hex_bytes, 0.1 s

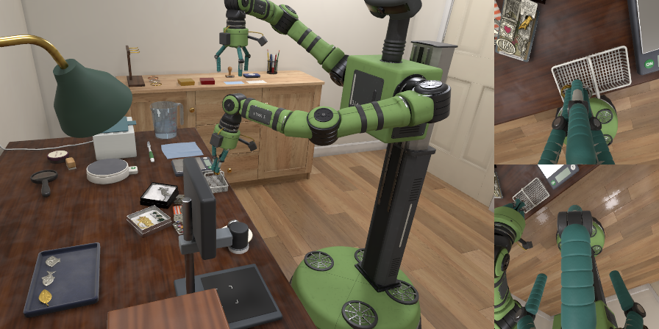R -33 257 1267, 0 100 0, -32 0 95, 102. L -83 536 1083, -26 97 0, -47 -13 87, 4. Camera 612, 2 43 90, 100 -4 0

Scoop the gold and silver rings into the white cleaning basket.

8007FF8008008008000007EF7E3865800800800FFA
